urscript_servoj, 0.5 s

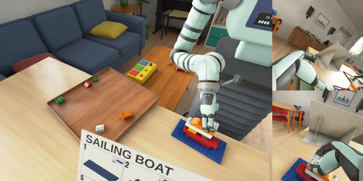R joints 6 15 -28 127 34 -89 76, 385 -63 117, 4 46 -89, 100 -6 1, 25, tips 14 21 104, 17 59 105, 4 60 105. L joints 2 79 -45 106 24 39 96, 361 279 153, 10 -98 -16, -99 -11 5, 81, tips 13 10 103, 18 -89 104, 3 -89 105. Torso joints 287. Base. Camera 754 -138 549, -61 -38 -70, -53 85 0
servoj([0.1050, 0.2656, -0.4836, 2.2102, 0.6004, -1.5569, 1.3283]) # right
rq_move(174) # right
set_thumb([0.014, 0.021, 0.104]) # right
set_index([0.017, 0.059, 0.105]) # right
set_middle([0.004, 0.060, 0.105]) # right
servoj([0.0372, 1.3868, -0.7836, 1.8570, 0.4193, 0.6843, 1.6830]) # left
rq_move(0) # left
set_thumb([0.013, 0.010, 0.103]) # left
set_index([0.018, -0.089, 0.104]) # left
set_middle([0.003, -0.089, 0.105]) # left
set_torso([0.287])
set_base([0.000, 0.000, 0.0000])

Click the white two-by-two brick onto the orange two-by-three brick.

servoj([0.1092, 0.2575, -0.4908, 2.2047, 0.5927, -1.5809, 1.3314]) # right
rq_move(160) # right
set_thumb([0.013, 0.018, 0.104]) # right
set_index([0.017, 0.062, 0.105]) # right
set_middle([0.004, 0.063, 0.105]) # right
servoj([0.0364, 1.3884, -0.7822, 1.8589, 0.4208, 0.6838, 1.6828]) # left
set_base([0.000, 0.000, 0.0002])
